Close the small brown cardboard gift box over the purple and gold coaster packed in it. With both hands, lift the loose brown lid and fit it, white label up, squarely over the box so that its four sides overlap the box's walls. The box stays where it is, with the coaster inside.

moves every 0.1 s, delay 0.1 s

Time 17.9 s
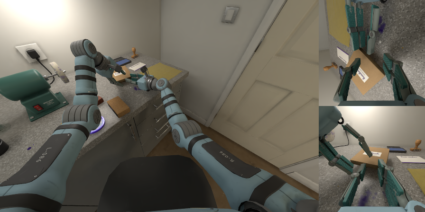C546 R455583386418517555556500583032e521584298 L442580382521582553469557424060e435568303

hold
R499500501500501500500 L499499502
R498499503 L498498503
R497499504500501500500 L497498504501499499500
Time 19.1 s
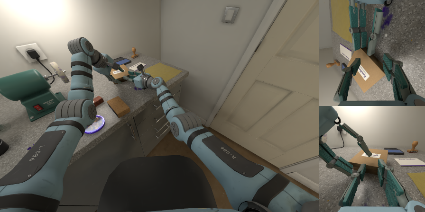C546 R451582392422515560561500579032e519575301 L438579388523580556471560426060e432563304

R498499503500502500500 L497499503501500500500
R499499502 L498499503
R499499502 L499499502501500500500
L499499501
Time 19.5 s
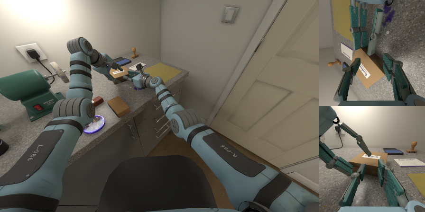C546 R450582393423515562563500578032e518572302 L437578389523579557471561427060e432562304

hold
hold
R502500498 L501499497
R506499496 L501498493
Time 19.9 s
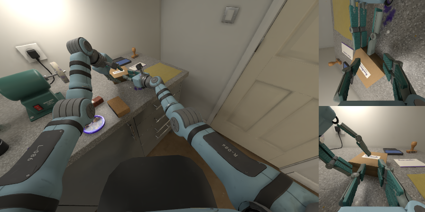C546 R450582393423516562562500578032e519573302 L437578388523579557471562427060e432563304

R516496494 L500492487
R526492493501500501518 L498485484500500500512
R536485493501500501500 L496478483
R542479496500500500540 L494471483499500500531
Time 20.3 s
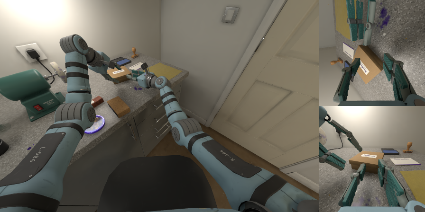C546 R461578390423515562563500578046e522585298 L436572382522578558471562427073e430565303

R543475499500500500535 L492467484
R542473501500500501540 L491468485499501500533
R538475503500499501530 L491472488
R533479504501499500531 L491477491499500499520
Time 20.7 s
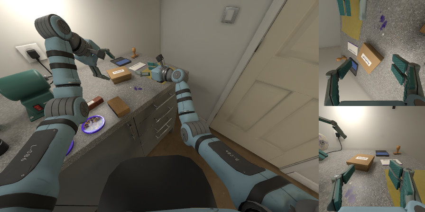C546 R479567390423515562563501578105e532586301 L432558376522579558471562427114e427558304

R524485503 L494484495
R514490502 L496490497
R506495501
hold
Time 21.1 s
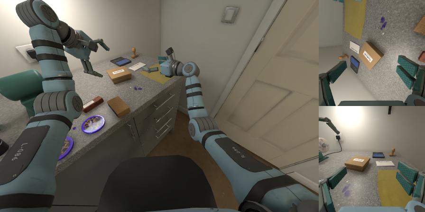C546 R486563391423515562563500578120e537584304 L430554374523579557471561426120e426554304

L500499500
hold
hold
hold
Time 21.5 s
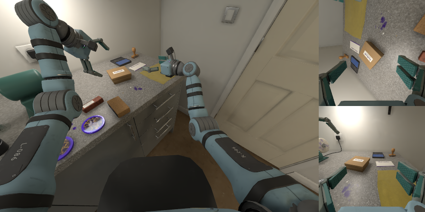C546 R486563391423515562563500578120e537584304 L430554374523579557471561426120e426554304

hold
hold
hold
hold
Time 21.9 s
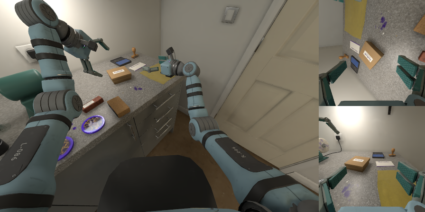C546 R486563391423515562563500578120e537584303 L430554374523579557471561426120e426554304

hold
hold
hold
hold
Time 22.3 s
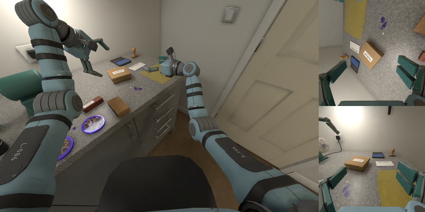C546 R486563391423515562563500578120e537584304 L430554374523579557471561426120e426554304

done
